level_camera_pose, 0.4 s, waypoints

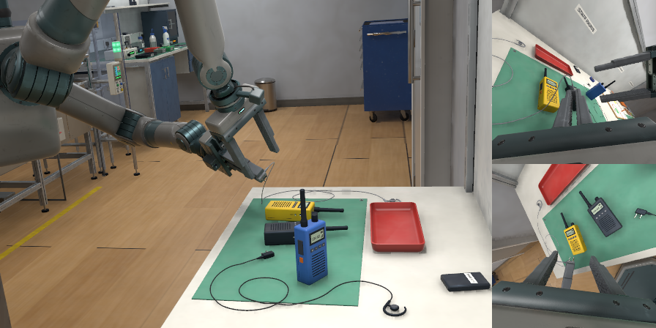R 5 354 1264, 32 86 39, -69 49 -54, 76. L -2 407 1333, 65 23 -72, -30 -79 -53, 9. Camera 1336, -2 27 96, 100 8 0
R501588566532586539431549446076 L499602583565523428470421447009

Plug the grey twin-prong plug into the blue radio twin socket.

R503584558537591516431539439076 L499602583566524428470421446000
